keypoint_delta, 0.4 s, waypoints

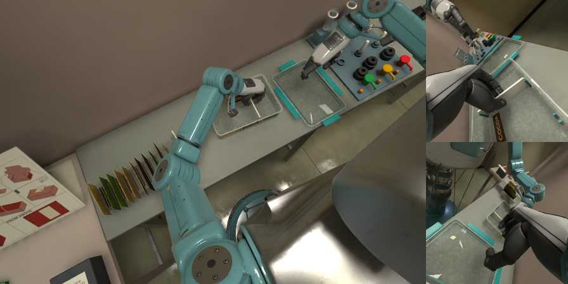R 283 645 447, 0 100 0, -88 0 -47, 36, tips 15 12 112, 15 82 113, 6 44 74. L 98 745 408, 5 100 3, -90 6 -43, 14, tips 15 -32 124, 22 -61 126, 4 -61 126. Base. Camera 786, -5 94 33, 100 5 0

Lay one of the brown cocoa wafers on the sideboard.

R500500500504500502496500498t500500500i500500501m500500500 L496462497495501499503500503i500500500m500500500 B500500500
